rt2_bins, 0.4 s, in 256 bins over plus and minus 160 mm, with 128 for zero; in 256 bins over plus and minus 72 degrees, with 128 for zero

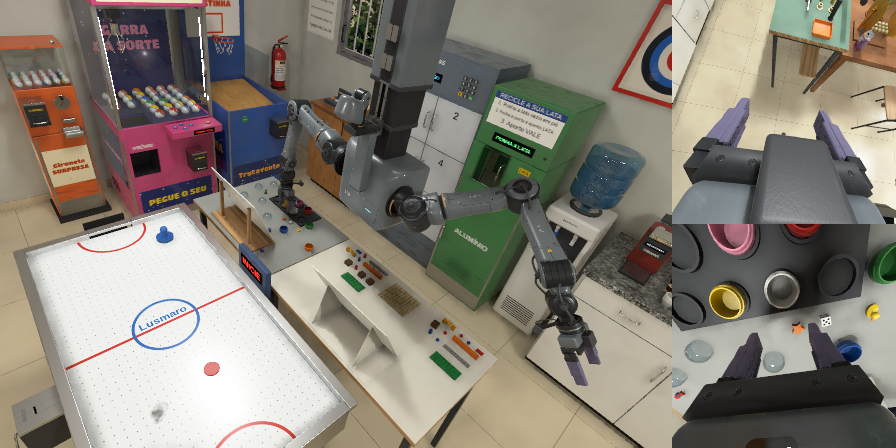R 53 -617 76, 0 0 -100, -9 100 0, 66. L -50 892 453, -10 70 -71, 99 14 0, 94. Base. Camera 968 933 1322, -52 -61 -60, -82 56 13

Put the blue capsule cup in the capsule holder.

0 166 193 125 128 128 128 76 128 128 128 128 128 128 0 128 128 128
